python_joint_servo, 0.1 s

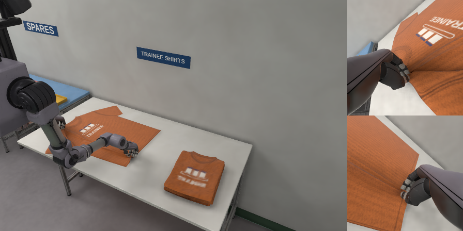R joints 4 -2 73 -3 -40 2, 499 -256 824, 1 0 -100, 100 -1 1, 2, tips 15 41 122, 22 59 125, 5 59 125, -11 54 122, -30 55 109. L joints 7 11 70 15 -40 -6, 504 361 823, 1 0 -100, -100 0 -1, 0, tips 16 -44 121, 21 -58 124, 5 -59 124, -12 -56 122, -30 -56 109. Torso joints 630. Base. Camera -467 -1044 1900, 76 37 -53, 45 -89 2
right.servo_j([0.075, -0.033, 1.283, -0.051, -0.700, 0.029])
right.gripper.move(0.002)
right.move_thumb(0.015, 0.041, 0.122)
right.move_index(0.022, 0.059, 0.125)
right.move_middle(0.005, 0.059, 0.125)
right.move_ring(-0.011, 0.054, 0.122)
right.move_little(-0.030, 0.055, 0.109)
left.servo_j([0.120, 0.192, 1.215, 0.268, -0.690, -0.112])
left.gripper.move(0.000)
left.move_thumb(0.016, -0.044, 0.121)
left.move_index(0.021, -0.058, 0.124)
left.move_middle(0.005, -0.059, 0.124)
left.move_ring(-0.012, -0.056, 0.122)
left.move_little(-0.030, -0.056, 0.109)
torso.move(0.630)
base.move(0.000, 0.000, 0.000)

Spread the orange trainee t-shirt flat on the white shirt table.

right.servo_j([0.065, -0.035, 1.338, -0.049, -0.737, 0.026])
right.gripper.move(0.000)
right.move_thumb(0.019, 0.065, 0.111)
right.move_index(0.021, 0.044, 0.119)
right.move_middle(0.005, 0.052, 0.122)
right.move_little(-0.030, 0.056, 0.109)
left.servo_j([0.100, 0.200, 1.280, 0.262, -0.716, -0.094])
left.move_thumb(0.019, -0.064, 0.111)
left.move_index(0.020, -0.045, 0.119)
left.move_middle(0.005, -0.052, 0.122)
left.move_ring(-0.012, -0.055, 0.122)
